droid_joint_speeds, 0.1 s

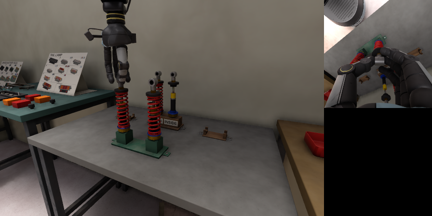R joints 4 26 19 110 -11 47 -27, 653 123 267, 0 0 -100, 66 75 0, 18, tips 0 -17 173, 30 14 175, 0 24 178, -30 13 175. Torso joints 508. Camera 141 -244 343, 89 35 -30, 37 -93 0

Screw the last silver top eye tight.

[-0.23, -0.02, -0.28, -0.01, 0.18, -0.01, 1.12, 0.98, 0.000, 0.015, 0.008, 0.000, -0.015, -0.001, 0.000, -0.025, -0.005, 0.000, -0.016, -0.001, 0.000]
